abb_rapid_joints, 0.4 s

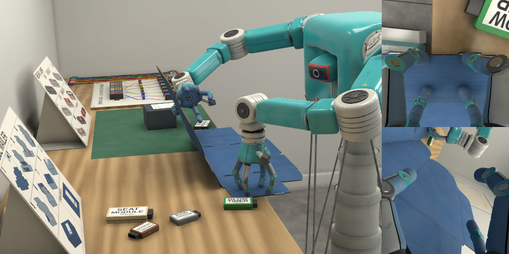R joints 71 50 -84 79 6 49 88, 512 -69 961, -4 99 -12, 35 13 93, 96, tips 0 -54 123, 54 0 123, 0 54 123, -57 0 124. L joints 46 63 -53 113 -108 88 106, 404 302 815, 0 0 -100, 63 77 0, 60, tips 0 37 123, 37 0 123, 0 -36 123, -35 0 122. Torso joints 417. Base. Camera 713 1724 1372, -10 -96 -26, -99 12 -4
T_ROB_R: MoveAbsJ [70.6,50.2,-84.4,79.2,5.8,48.6,88.2], vmax, fine, tool0;
T_ROB_R: g_MoveTo 95.6;
T_ROB_R: Set_thumb [0.0,-54.5,122.8];
T_ROB_R: Set_index [54.5,0.0,123.4];
T_ROB_R: Set_middle [0.0,54.5,123.4];
T_ROB_R: Set_ring [-56.6,0.0,123.6];
T_ROB_L: MoveAbsJ [45.6,62.7,-52.9,112.9,-108.3,87.8,106.1], vmax, fine, tool0;
T_ROB_L: g_MoveTo 59.7;
T_ROB_L: Set_thumb [0.0,36.6,123.2];
T_ROB_L: Set_index [37.1,0.0,122.8];
T_ROB_L: Set_middle [0.0,-36.5,122.6];
T_ROB_L: Set_ring [-35.5,0.0,122.5];
Set_torso [417.2];
Set_base [0.0,0.0,0.0];

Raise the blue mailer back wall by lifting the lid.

T_ROB_R: MoveAbsJ [68.6,58.3,-83.3,95.2,-5.6,41.4,69.4], vmax, fine, tool0;
T_ROB_R: g_MoveTo 96.1;
T_ROB_R: Set_thumb [0.0,-54.7,123.1];
T_ROB_R: Set_index [54.8,0.0,123.5];
T_ROB_R: Set_middle [0.0,54.8,123.5];
T_ROB_R: Set_ring [-52.5,0.0,123.6];
T_ROB_L: MoveAbsJ [44.8,62.2,-53.4,111.8,-108.7,86.9,105.9], vmax, fine, tool0;
T_ROB_L: g_MoveTo 60.4;
T_ROB_L: Set_thumb [0.0,36.9,122.9];
T_ROB_L: Set_index [36.6,0.0,123.3];
T_ROB_L: Set_middle [0.0,-36.9,123.2];
T_ROB_L: Set_ring [-38.7,0.0,124.2];
Set_base [0.1,0.0,0.0];
